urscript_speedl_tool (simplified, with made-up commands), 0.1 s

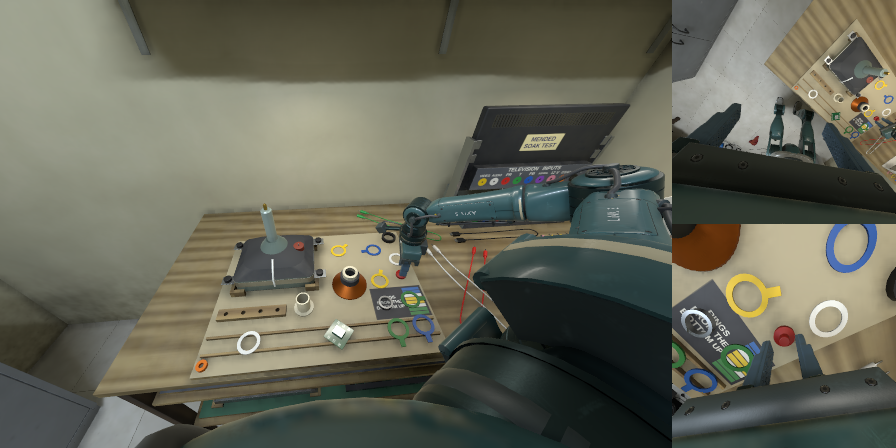R 205 531 452, 0 100 1, 17 -1 98, 31. L -416 18 199, 0 100 0, 82 0 57, 110. Base. Head -34 39. Camera 582, 0 62 78, 100 0 0

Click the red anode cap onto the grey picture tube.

right: speedl(in_tool([0.001, -0.002, 0.037, 0.00, 0.00, 0.00]), a=5)
right: rq_move(184)
left: speedl(in_tool([0.000, 0.000, 0.000, 0.00, 0.00, 0.00]), a=5)
left: rq_move(0)
set_base([0.000, 0.000, 0.00])
set_head([0.00, 0.00])
